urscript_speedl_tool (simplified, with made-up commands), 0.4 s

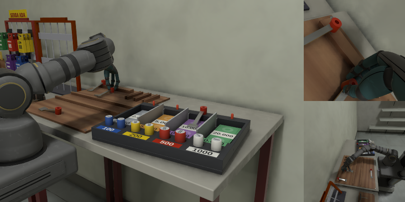R -187 296 1200, -8 99 -14, 50 16 85, 11, tips 13 32 105, 19 54 106, 2 57 107. Base. Camera 324, 0 29 96, 100 1 0

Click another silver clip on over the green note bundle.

speedl(in_tool([-0.132, -0.055, -0.105, -0.02, -0.01, 0.00]), a=5)
rq_move(255)
set_thumb([0.000, 0.000, 0.000])
set_index([0.000, 0.000, 0.000])
set_middle([0.000, 0.000, 0.000])
set_base([0.000, 0.000, 0.000])
